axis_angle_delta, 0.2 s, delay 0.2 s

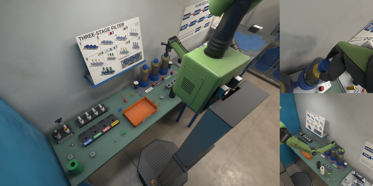R 641 -421 224, 3 3 -100, 73 -69 0, 30, tips 15 15 124, 15 78 125, 6 44 74, -10 40 66. Base. Camera -144 458 1010, 51 -39 -77, -57 -82 3

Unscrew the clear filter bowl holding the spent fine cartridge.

position: -0.2 -0.1 0.0; rotation: 0.41 -0.55 -0.73 25.5; gripper: 3.0; thumb: 0.0 0.0 0.0; index: 0.0 0.1 0.0; middle: 0.0 0.0 0.1; ring: 0.0 -0.1 0.0
base: 0.0 0.0 0.0
